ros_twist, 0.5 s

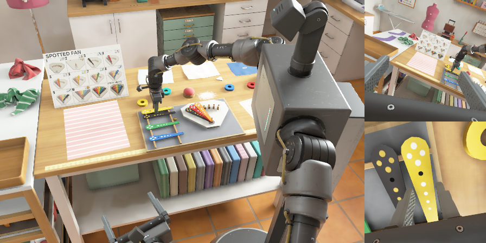R 556 -570 30, 4 1 -100, 30 -96 0, 34. L 509 378 474, 52 -85 -9, -85 -52 9, 110. Camera 372 832 1152, 2 -76 -65, -100 -3 1

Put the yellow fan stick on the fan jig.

right_twist: {linear: {x: 0.000, y: 0.000, z: -0.001}, angular: {x: 0.00, y: 0.00, z: 0.00}}
right_gripper: {position: 0.000}
left_twist: {linear: {x: 0.000, y: 0.000, z: 0.000}, angular: {x: 0.00, y: 0.00, z: 0.00}}
left_gripper: {position: 0.110}
